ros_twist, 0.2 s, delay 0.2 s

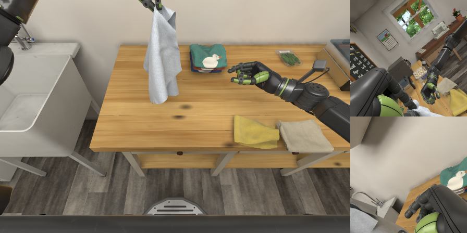R 507 -188 1062, -6 99 -9, 100 6 1, 12, tips 15 28 124, 15 66 125, 6 44 74, -10 40 66, -21 39 60. L 528 36 1256, -8 -47 -88, 14 87 -48, 0, tips 14 -33 124, 18 -46 124, 7 -45 63, -10 -43 56, -22 -42 51. Base. Head 0 56. Camera 107 -1 1426, 55 0 -83, 0 -100 0

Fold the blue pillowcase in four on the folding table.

right_twist: {linear: {x: 0.018, y: 0.078, z: 0.009}, angular: {x: 0.02, y: 0.00, z: -0.02}}
right_gripper: {position: 0.040}
right_thumb: {thumb_x: 0.000, thumb_y: -0.005, thumb_z: 0.000}
right_index: {index_x: 0.000, index_y: 0.005, index_z: 0.000}
right_middle: {middle_x: 0.000, middle_y: 0.000, middle_z: 0.000}
right_ring: {ring_x: 0.000, ring_y: 0.000, ring_z: 0.000}
right_little: {little_x: 0.000, little_y: 0.000, little_z: 0.000}
left_twist: {linear: {x: 0.000, y: 0.000, z: 0.000}, angular: {x: 0.00, y: 0.00, z: 0.00}}
left_gripper: {position: 0.000}
left_thumb: {thumb_x: 0.000, thumb_y: 0.000, thumb_z: 0.000}
left_index: {index_x: 0.000, index_y: 0.000, index_z: 0.000}
left_middle: {middle_x: 0.000, middle_y: 0.000, middle_z: 0.000}
left_ring: {ring_x: 0.000, ring_y: 0.000, ring_z: 0.000}
left_little: {little_x: 0.000, little_y: 0.000, little_z: 0.000}
cmd_vel: {linear: {x: 0.000, y: 0.000}, angular: {z: 0.00}}
head: {pan: 0.00, tilt: 0.00}
